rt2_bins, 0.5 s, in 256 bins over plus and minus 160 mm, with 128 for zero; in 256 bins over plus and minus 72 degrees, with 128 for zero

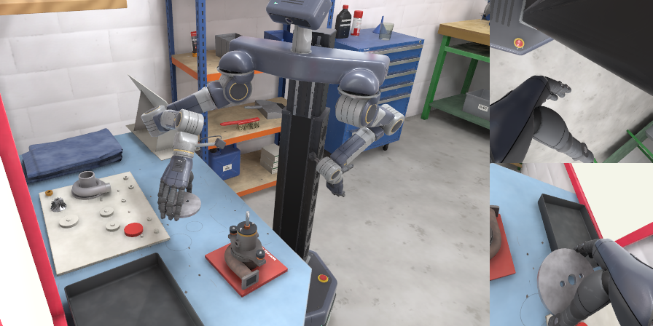R 506 -168 181, 2 -3 -100, 97 24 1, 96, tips 16 -15 121, 21 113 121, 3 111 122, -15 121 116, -28 103 102. L -147 185 9, -91 39 -14, -2 29 96, 96, tips 15 12 123, 21 -106 124, 4 -106 125, -13 -107 122, -28 -104 102. Base. Camera 1289 372 869, -79 -35 -50, -42 91 3

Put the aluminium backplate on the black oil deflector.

0 115 212 151 128 128 131 0 128 128 128 128 128 128 128 128 128 128 128 128 128 128 128 128 128 128 128 128 128 0 128 128 128 128 128 128 128 128 128 128 128 128 128 128 128 128 128 128
